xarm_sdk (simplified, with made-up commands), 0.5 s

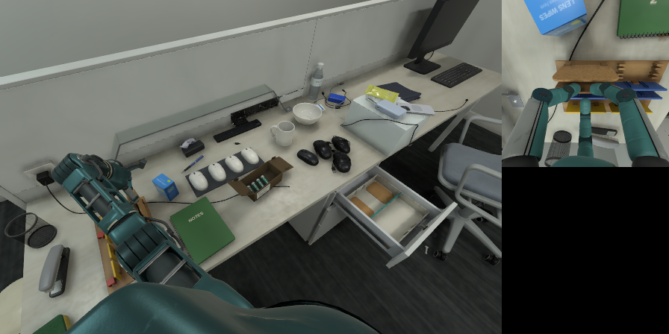R 112 610 863, 0 1 -100, -71 -70 0, 19, tips 0 -18 152, 15 9 152, -15 9 152. Base. Head 41 49. Camera 89 51 1471, 49 43 -76, 66 -75 0
arm.set_servo_cartesian([111.7, 610.3, 863.2, -179.7, 0.3, -45.5])
arm.set_gripper_position(109)
arm.move_thumb(0.0, -18.1, 152.4)
arm.move_index(15.1, 8.7, 152.3)
arm.move_middle(-15.3, 8.9, 152.0)
base.move(0.0, 0.0, 0.0)
head.move(41.1, 49.2)

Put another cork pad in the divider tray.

arm.set_servo_cartesian([111.5, 610.6, 849.4, -179.7, 0.4, -45.5])
arm.set_gripper_position(105)
arm.move_thumb(0.0, -16.6, 152.4)
arm.move_index(14.1, 8.5, 152.4)
arm.move_middle(-14.6, 8.3, 152.1)
